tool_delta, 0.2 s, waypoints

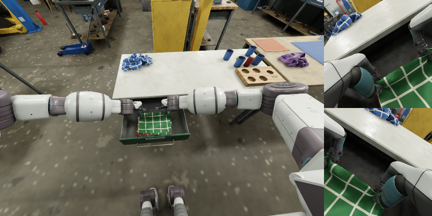R 21 741 445, -6 99 -14, -13 13 98, 0, tips 21 43 153, 30 60 154, 7 61 154. L -167 742 427, 9 99 -13, 3 -13 -99, 0, tips 21 -46 153, 32 -64 155, 5 -62 153. Base. Camera 1443, 0 84 55, 100 0 0

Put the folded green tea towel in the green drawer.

R498512510496501500501t503531488i499480491m500491496 L498489511503500500500t504470488i496521490m501505497
